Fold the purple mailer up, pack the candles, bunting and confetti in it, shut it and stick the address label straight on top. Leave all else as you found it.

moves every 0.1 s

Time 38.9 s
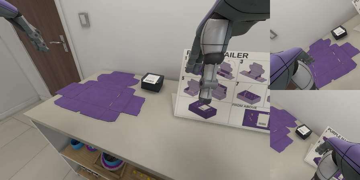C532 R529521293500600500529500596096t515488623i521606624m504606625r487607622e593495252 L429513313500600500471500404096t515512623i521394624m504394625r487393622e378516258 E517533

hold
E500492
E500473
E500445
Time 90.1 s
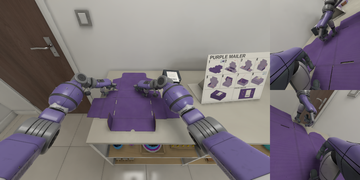C545 R508630369481597514421477557019t517523606i517570607m506544574r490540566e559584281 L458626369520597514420524445019t517477607i517430608m506457574r490460566e423580279 E500546

L521480502
L523481501
L529485501
L532494501
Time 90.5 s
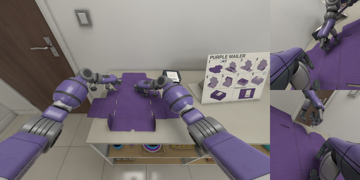C545 R508630369481597514421477557019t517523606i517570607m506544574r490540566e559584281 L469618369520597514420524445019t517477607i517430608m506457574r490460566e426580280 E500546

L533501501
L530509501500497500500
L526515501500492500500
L520518501500488500500
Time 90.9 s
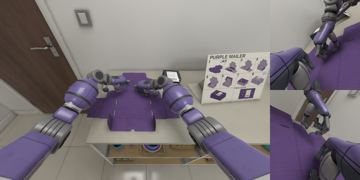C545 R508630369481597514421477557019t517523606i517570607m506544574r490540566e559584281 L482621369519597515423524440019t517477607i517430608m506457574r490460566e432583280 E500546

L513519502500488500500
L508516502500490500500
L504512502500493500500
L502508501500496500500
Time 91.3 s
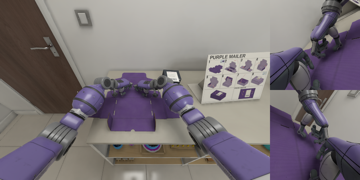C545 R508630369481597514421477557019t517523606i517570607m506544574r490540566e559584281 L486628370516597517433524430019t517477607i517430608m506457574r490460566e435587277 E500546

hold
R501495500 L500493500500501500500
R501475500 L500478499500504500500
R501455500 L494466498500507500500
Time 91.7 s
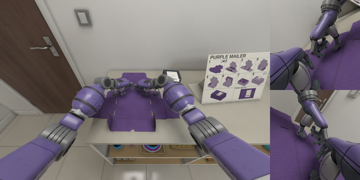C545 R508625368481597513421477557020t515523607i517570607m506544574r490540566e561584280 L486624369517597517432524430019t517477607i517430608m506457574r490460566e434586277 E500546

R500449499t501500499 L484460497500510500500
R506456497t502501499 L472466495500510500500
R515464493 L462479490500508500500
R526481487 L458493484499505500500
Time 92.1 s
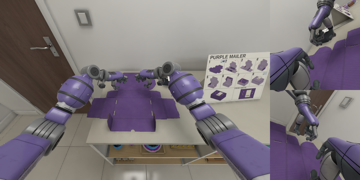C545 R511606367481597514421476557019t517523606i517570607m506544574r490540566e567581281 L475610367519597515424524440019t517477607i517430608m506457574r490460566e425582278 E500546

R536499482 L456503479499503499500
R542512480 L457510477500502499500
R543515479 L458512477
R543515479 L458513476499501500500
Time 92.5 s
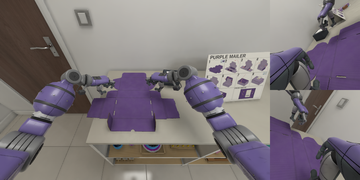C545 R526607359480597514421476557019t517523606i517570607m506544574r490540566e580584272 L458612358520597515422525443019t517477607i517430608m506457574r490460566e412583267 E500546

R541515480 L458512477499502500500
R542515480 L458512477
R542515480 L458512477500501500500
R542515480 L463517479500502500500
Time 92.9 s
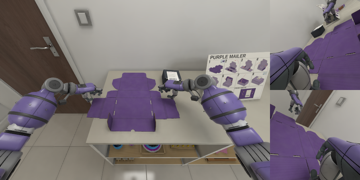C545 R545614350480597514421476557019t517523606i517570607m506544574r490540566e590585260 L440617348520597514421525444019t517477607i517430608m506457574r490460566e402583256 E500546

R542515480 L472525485
R537520483 L484528491
R527527487 L494526497
R516530492 L499519499499500501500
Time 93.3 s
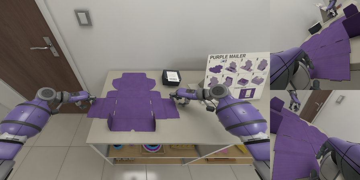C545 R563623341480597514421476556019t517523606i517570607m506544574r490540566e596586251 L429629342521597514420525445019t517477607i517430608m506457574r490460566e402585252 E500546

R506526497 L500508500
R500518500
R499508500
hold
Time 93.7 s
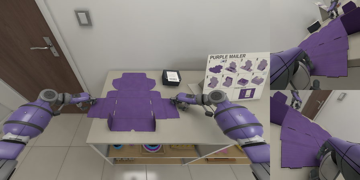C545 R564630341480597514421476557019t517523606i517570607m506544574r490540566e595587250 L429631342520597514420524445019t517477607i517430608m506457574r490460566e402585252 E500546

hold
hold
hold
R500481500 L500483501
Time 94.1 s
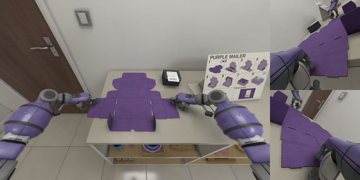C545 R564630341481597513421477557019t517524606i517570607m506544574r490540566e595587250 L429630342520597513420524445019t517477607i517430608m506457574r490460566e402585252 E500546

R500459500 L500466501
R499447501 L500459500
R497450501 L500462499e487486501
R488457506 L500461500
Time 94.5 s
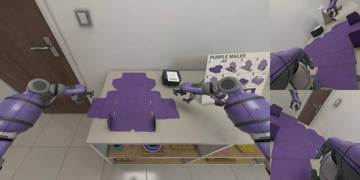C545 R563608341481597514421476557019t517524606i517570607m506544574r490540566e600582251 L429613342519597514420524445019t517477607i517430608m506457574r490460566e397580252 E500546

R476467512 L502462503
R465481517 L509471513
R458495521 L517482522
R454500523 L522491528
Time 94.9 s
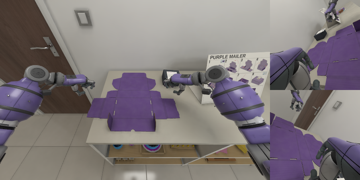C545 R550601348480597513421476557019t517524606i517570607m506544574r490540566e595581261 L433602347520597513420524445019t517477607i517430608m506457574r490460566e397576259 E500546

R453500523 L524497531
R455500522 L524500531
R454500522 L525501531
R454500522 L523505529
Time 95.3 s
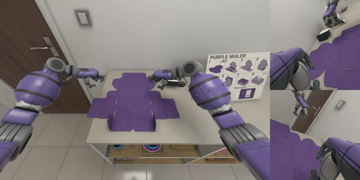C545 R529601358480597513421476557019t517524606i517570607m506544574r490540566e582581274 L444601361520597513420524445019t517477607i517430608m506457574r490460566e407575273 E500546

R455501522 L520512526
R458507520 L513523516
R461516518 L506534507
R476532511501500500500 L501540501
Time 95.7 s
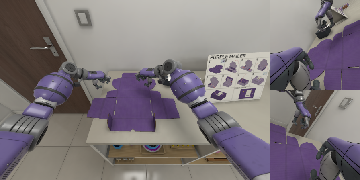C545 R509606368480597513421476556019t517524606i517570607m506544574r490540566e567579283 L450614368520597513420524445019t517477607i517430608m506457574r490460566e416575279 E500546

R491544504 L500539500
R500548500 L500533500
R502544500 L500528500
R501537499 L499523500
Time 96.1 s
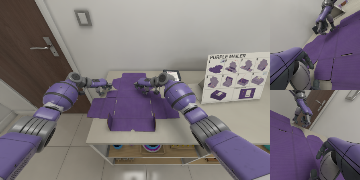C545 R508626368480597514421476556019t517524606i517570607m506544574r490540566e561583281 L450628368520597513420524445019t517477607i517430608m506457574r490460566e420578279 E500546

R500525499 L500516500
R500513499 L500508500
L500503500
hold
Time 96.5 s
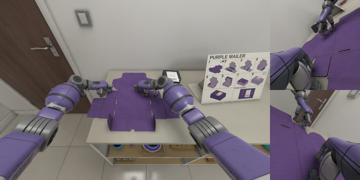C545 R508630369481597514421476556019t517523606i517570607m506544574r490540566e560584281 L450631369520597514420524445018t516477607i517430608m506457574r490460566e422579280 E500546

hold
L505501501t501500499
L510501501
L511501500
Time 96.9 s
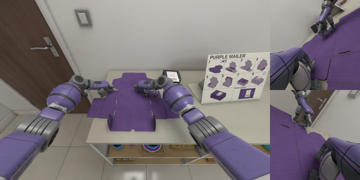C545 R508630369481597514421477557019t517523606i517570607m506544574r490540566e560584281 L452631369520597513420524445019t517477606i517430608m506457574r490460566e423579280 E500546

L508500500
hold
Rt500500501 L501499501
L500497501t501500501
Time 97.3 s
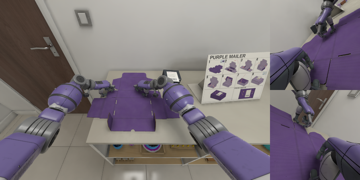C545 R508630369481597514421477557019t517523606i517570607m506544574r490540566e560584281 L454630368520597513420524445018t517477606i517430608m506457574r490460566e423580279 E500546

L500494501t500500501
L501492501
L503490501
L505487501
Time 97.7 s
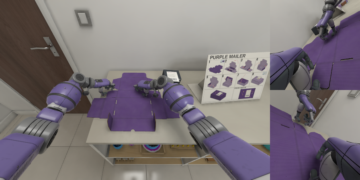C545 R508630369481597514421477557019t517523606i517570607m506544574r490540566e560584281 L454627369520597514420524445019t517477607i517430608m506457574r490460566e422580279 E500546

L507484501
L510483501
L513483501
Rt499499501 L516484500
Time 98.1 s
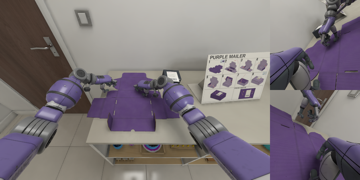C545 R508630369481597514421477557019t517523606i517570607m506544574r490540566e560584281 L459618369520597514420524445019t517477607i517430608m506457574r490460566e421579279 E500546

L516485500
L505486501
L491490501
L477508501
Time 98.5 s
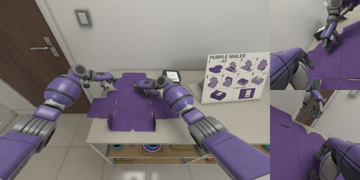C545 R508630368481597514421476557019t517523606i517570607m506544574r490540566e560584281 L459613368520597514420524445019t517477607i517430608m506457574r490460566e420578279 E500546

L471527502
L480533502
L495528501
L506519500
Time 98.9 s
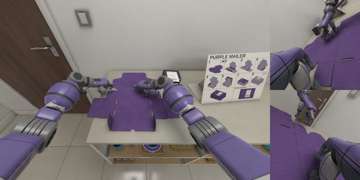C545 R508630368481597514421476557019t517523606i517570607m506544574r490540566e560584281 L453625369520597513420524445019t517477607i517430608m506457574r490460566e421579279 E500546

L513509501
L516499502
L519491503
L520483503
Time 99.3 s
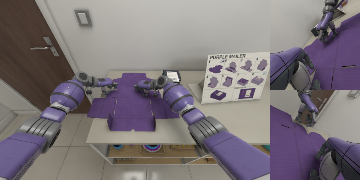C545 R508630368481597514421476557019t517523606i517570607m506544574r490540566e560584281 L459625369520597514420524445019t517477607i517430608m506457574r490460566e424580279 E500546

L522480502e499498501
L526483500e501499502
L530489500
L533496501
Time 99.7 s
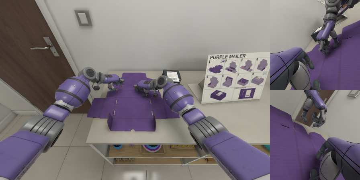C545 R508629368481597514421476557019t517523606i517570607m506544574r490540566e560584281 L471618369520597513420524445019t517477607i517430608m506457574r490460566e425580280 E500546

L532505501500499500500
L528513501500494500500
L523517501500489499500
L516518502501488499500
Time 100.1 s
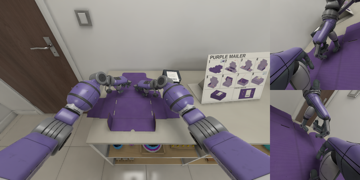C545 R508629368481597514421476557019t517523606i517570607m506544574r490540566e560584281 L484623369519597516427524436019t517477607i517430608m506457574r490460566e432583280 E500546

L510518502501489500500
L506514501500491500500
L503509501500495500500
L501505501500498500500
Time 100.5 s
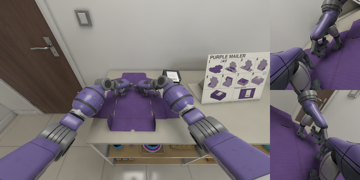C545 R508629368481597514421476557019t517523606i517570607m506544574r490540566e560584281 L486628370517597518434524429019t517477607i517430608m506457574r490460566e435587277 E500546

R501503500t500499500 L500500500
R501485500 L500486499500502500500
R501464500 L498472498500506501500
R500451500t500501500 L489461498500509500500
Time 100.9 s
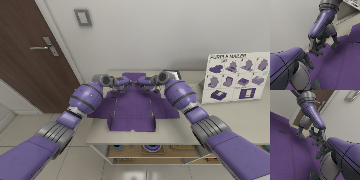C545 R508619368481597514421476556020t517523606i517570607m506544574r490540566e562583281 L485620369517597517430524433019t517477607i517430608m506457574r490460566e433586277 E500546

R502452498t500501500 L478461497500510500500
R510459495 L466472493500509500500
R521472490 L459486487499507500500
R532490485 L457499481499504500500
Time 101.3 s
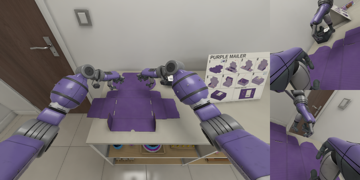C545 R513605366481597514421476556019t517523606i517570607m506544574r490540566e569580281 L472610366519597515423524441019t517477607i517430608m506457574r490460566e422581277 E500546

R539506481 L458507478500502500500
R543515479 L457513476
R542515479 L457512477499502500500
R543515480 L457512477
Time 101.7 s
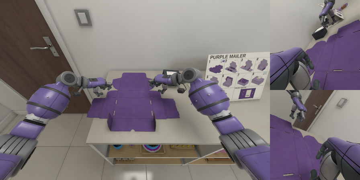C545 R531609357480597514421476556019t517523606i517570607m506544574r490540566e582584270 L453614355519597514421524443019t517477607i517430608m506457574r490460566e409583266 E500546

R542515480 L458511477500501500500
R542515480 L458512476500501500500
R543515479 L459514477499502500500
R542515480 L468521482
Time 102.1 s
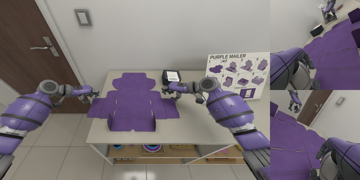C545 R552616347480597515421475556019t517523606i517570607m506544574r490540566e593585258 L433620344520597514420524445019t517477607i517430608m506457574r490460566e400582255 E500546

R540516481 L478528489
R532524485 L488528494500500500500
R520529490 L497522498
R510528495 L501513500
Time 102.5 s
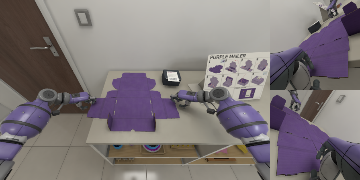C545 R563625341480597514421475556019t517523606i517570607m506544574r490540566e597585250 L429630342520597514420525445019t517477607i517430608m506457574r490460566e401584252 E500546

R503522499
R500512500
hold
R500504500
